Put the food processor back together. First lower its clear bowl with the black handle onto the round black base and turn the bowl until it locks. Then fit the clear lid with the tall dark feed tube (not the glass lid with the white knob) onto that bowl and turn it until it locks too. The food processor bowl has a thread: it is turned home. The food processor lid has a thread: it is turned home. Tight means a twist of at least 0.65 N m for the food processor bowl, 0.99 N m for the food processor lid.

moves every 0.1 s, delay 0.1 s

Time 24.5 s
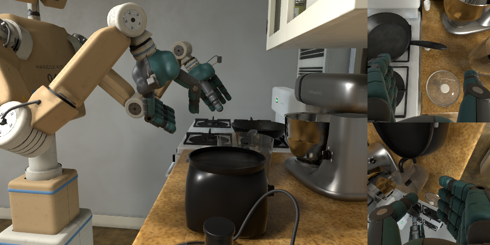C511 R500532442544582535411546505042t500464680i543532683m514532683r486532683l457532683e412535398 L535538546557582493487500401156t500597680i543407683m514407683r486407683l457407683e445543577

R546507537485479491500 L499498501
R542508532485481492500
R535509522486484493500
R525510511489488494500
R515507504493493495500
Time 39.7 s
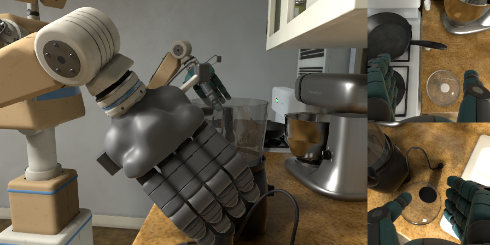C511 R509549348558578522535500406077t500447681i543550683m514550683r486550683l457550683e399512374 L535537546557582493487500401156t500597680i543407683m514407683r486407683l457407683e445543577

R501504504t500504499
R504512505t500502500
R505519505t500506499i500497500m500497500r500498500l500498500
R504522505499501500500t500500501i500499500m500499500r500499500l500499500
R501524504t500499500
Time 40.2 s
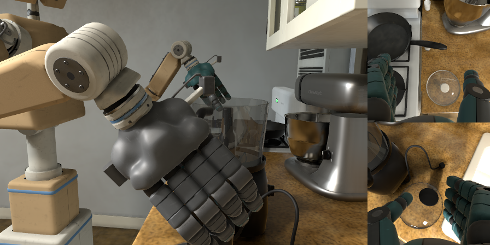C511 R511554350558578522535501406073t500450680i543548683m514548683r486548683l457548683e400514376 L535537546557582493487500401156t500597680i543407683m514407683r486407683l457407683e445542577

R498522503t500498500
R497518501t500499500
R498511501
R499504502
hold
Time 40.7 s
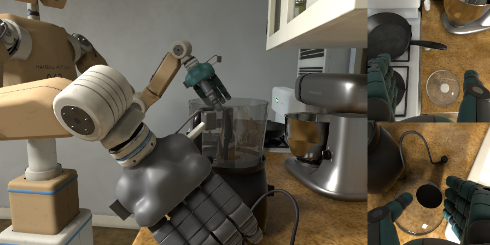C511 R512566350558578522535500406073t500449680i543548683m514548683r486548683l457548683e401519379 L535537546557582493487500401156t500597680i543407683m514407683r486407683l457407683e445543577

hold
R498497501
Rt500503500i500497500m500497500r500497500l500497500
R498499501t500508500i500492500m500492500r500492500l500492500
Rt500512500i500488500m500488500r500488500l500488500
R499499502t500512500i500488500m500488500r500488500l500488500
